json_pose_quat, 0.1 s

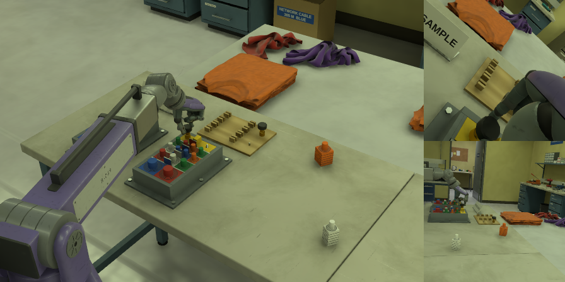R 606 426 101, 0 0 -100, 93 37 0, 8, tips 14 28 123, 16 67 123, 6 35 80, -8 30 75, -17 31 65. Base. Camera -58 -935 1115, 39 72 -58, 87 -50 -3
{"arm": {"position": [0.606, 0.426, 0.101], "rotation": [0.002, 0.561, 0.828, 0.000], "gripper": 0.008, "thumb": [0.014, 0.028, 0.123], "index": [0.016, 0.067, 0.123], "middle": [0.006, 0.035, 0.080], "ring": [-0.008, 0.030, 0.075], "little": [-0.017, 0.031, 0.065]}, "base": [0.000, 0.000, 0.000]}

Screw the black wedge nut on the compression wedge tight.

{"arm": {"position": [0.605, 0.426, 0.102], "rotation": [0.002, 0.562, 0.827, 0.000], "gripper": 0.012, "thumb": [0.017, 0.024, 0.122], "index": [0.014, 0.072, 0.123]}}
